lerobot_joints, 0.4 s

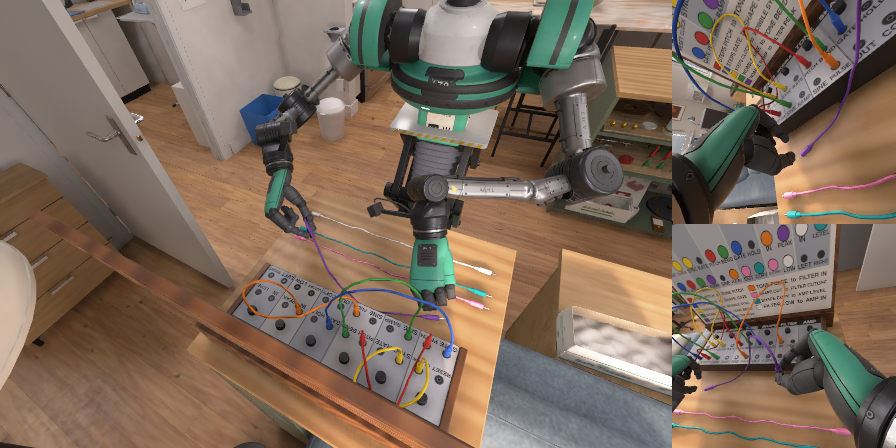R joints 30 44 -23 107 59 -58 61, 544 -142 158, 7 74 -67, 97 -19 -12, 0, tips 13 37 125, 16 57 125, 7 44 66, -10 42 59, -21 40 54. L joints 55 26 -60 95 16 -97 53, 547 131 76, -4 29 -96, -99 -17 -1, 7, tips 15 -31 125, 15 -62 126, 6 -43 74, -10 -40 66, -22 -39 59. Torso joints 337. Base. Camera 877 145 635, -57 -37 -73, -46 88 -8
{"right_j1.pos": 29.6, "right_j2.pos": 44.1, "right_j3.pos": -23.3, "right_j4.pos": 107.4, "right_j5.pos": 58.9, "right_j6.pos": -58.4, "right_j7.pos": 61.1, "right_grip.pos": 0, "right_thumb_x.pos": 12.9, "right_thumb_y.pos": 36.7, "right_thumb_z.pos": 124.6, "right_index_x.pos": 15.9, "right_index_y.pos": 57.4, "right_index_z.pos": 125.3, "right_middle_x.pos": 6.9, "right_middle_y.pos": 43.7, "right_middle_z.pos": 66.5, "right_ring_x.pos": -10.3, "right_ring_y.pos": 41.7, "right_ring_z.pos": 58.9, "right_little_x.pos": -21.4, "right_little_y.pos": 40.2, "right_little_z.pos": 53.6, "left_j1.pos": 54.8, "left_j2.pos": 26.0, "left_j3.pos": -60.2, "left_j4.pos": 94.5, "left_j5.pos": 16.0, "left_j6.pos": -97.1, "left_j7.pos": 53.2, "left_grip.pos": 8, "left_thumb_x.pos": 14.7, "left_thumb_y.pos": -30.6, "left_thumb_z.pos": 124.6, "left_index_x.pos": 15.5, "left_index_y.pos": -62.5, "left_index_z.pos": 125.7, "left_middle_x.pos": 6.5, "left_middle_y.pos": -43.4, "left_middle_z.pos": 74.2, "left_ring_x.pos": -10.1, "left_ring_y.pos": -40.1, "left_ring_z.pos": 66.1, "left_little_x.pos": -21.6, "left_little_y.pos": -38.9, "left_little_z.pos": 59.4, "t1.pos": 337.3, "forward.pos": 0.0, "left.pos": 0.0, "turn_left.pos": 0.0}

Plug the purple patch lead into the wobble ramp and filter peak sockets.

{"right_j1.pos": 29.6, "right_j2.pos": 44.1, "right_j3.pos": -23.3, "right_j4.pos": 107.4, "right_j5.pos": 58.9, "right_j6.pos": -58.4, "right_j7.pos": 61.1, "right_grip.pos": 0, "right_thumb_x.pos": 14.3, "right_thumb_y.pos": 43.4, "right_thumb_z.pos": 122.7, "right_index_x.pos": 16.9, "right_index_y.pos": 50.5, "right_index_z.pos": 123.3, "right_middle_x.pos": 6.8, "right_middle_y.pos": 43.7, "right_middle_z.pos": 66.6, "right_ring_x.pos": -10.4, "right_ring_y.pos": 41.9, "right_ring_z.pos": 58.9, "right_little_x.pos": -21.3, "right_little_y.pos": 40.6, "right_little_z.pos": 53.2, "left_j1.pos": 56.3, "left_j2.pos": 23.5, "left_j3.pos": -64.1, "left_j4.pos": 90.5, "left_j5.pos": 13.3, "left_j6.pos": -99.3, "left_j7.pos": 50.5, "left_grip.pos": 8, "left_thumb_x.pos": 14.7, "left_thumb_y.pos": -30.4, "left_thumb_z.pos": 124.6, "left_index_x.pos": 15.4, "left_index_y.pos": -62.9, "left_index_z.pos": 125.7, "left_middle_x.pos": 6.5, "left_middle_y.pos": -43.3, "left_middle_z.pos": 74.2, "left_ring_x.pos": -10.1, "left_ring_y.pos": -40.1, "left_ring_z.pos": 65.7, "left_little_x.pos": -21.4, "left_little_y.pos": -39.0, "left_little_z.pos": 59.4, "t1.pos": 337.3, "forward.pos": 0.0, "left.pos": 0.0, "turn_left.pos": 0.0}
